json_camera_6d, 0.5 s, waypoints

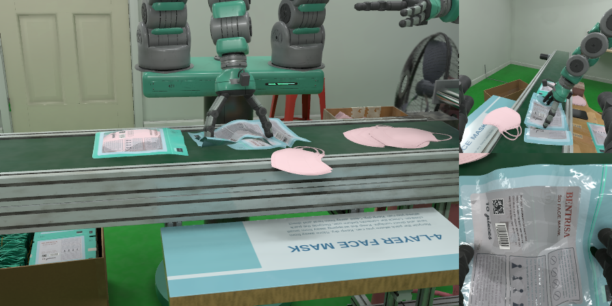R 21 -44 1227, 7 100 3, -94 8 -33, 126, tips 0 -74 145, 12 72 146, -12 72 147. L 341 -314 1196, -90 21 -38, -44 -38 81, 126, tips 0 75 145, 12 -74 147, -12 -74 147. Camera 1219, 2 -93 -36
{"right": {"position": [0.021, -0.044, 1.227], "rotation": [0.330, 0.006, -0.944, -0.941, 0.077, -0.328], "gripper": 0.126, "thumb": [0.000, -0.074, 0.145], "index": [0.012, 0.072, 0.146], "middle": [-0.012, 0.072, 0.147]}, "left": {"position": [0.341, -0.314, 1.196], "rotation": [-0.021, -0.901, -0.434, -0.436, -0.382, 0.815], "gripper": 0.126, "thumb": [0.000, 0.075, 0.145], "index": [0.012, -0.074, 0.147], "middle": [-0.012, -0.074, 0.147]}}

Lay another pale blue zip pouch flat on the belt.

{"right": {"position": [0.017, -0.042, 1.226], "rotation": [0.331, 0.006, -0.944, -0.941, 0.072, -0.330], "gripper": 0.117, "thumb": [0.000, -0.071, 0.147], "index": [0.012, 0.074, 0.146], "middle": [-0.012, 0.076, 0.146]}, "left": {"position": [0.341, -0.314, 1.196], "rotation": [-0.022, -0.901, -0.434, -0.436, -0.382, 0.815], "gripper": 0.126, "thumb": [0.000, 0.075, 0.145], "index": [0.012, -0.074, 0.147], "middle": [-0.012, -0.074, 0.147]}}
